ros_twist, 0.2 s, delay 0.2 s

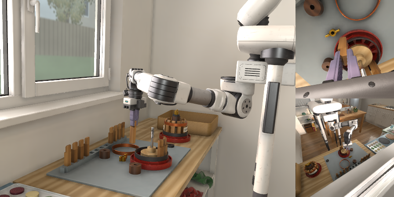R 687 -1 189, 1 1 -100, -32 -95 -1, 11. Base. Camera 147 1206 494, 36 -92 -14, -93 -37 5

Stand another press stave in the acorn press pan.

twist: {linear: {x: -0.216, y: 0.083, z: 0.004}, angular: {x: -0.03, y: 0.00, z: 1.47}}
gripper: {position: 0.000}
cmd_vel: {linear: {x: 0.000, y: 0.000}, angular: {z: 0.00}}
